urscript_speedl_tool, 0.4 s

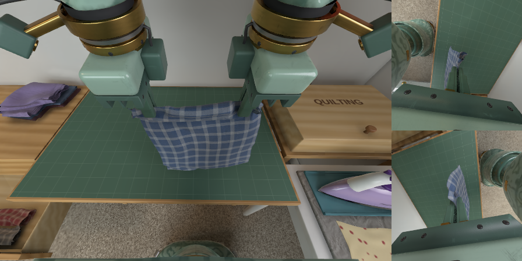R 86 177 192, 0 98 17, -1 17 -98, 3. L -83 179 191, 0 99 17, 0 -17 99, 3. Base. Head 0 52. Camera 1284, 0 78 62, 100 0 0

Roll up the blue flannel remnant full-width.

speedl(in_tool([0.000, -0.048, 0.071, -0.04, 0.00, 0.00]), a=5) # right
rq_move(241) # right
speedl(in_tool([0.000, 0.047, 0.074, 0.04, 0.00, 0.01]), a=5) # left
rq_move(254) # left
set_base([0.000, 0.000, 0.000])
set_head([0.00, 0.00])
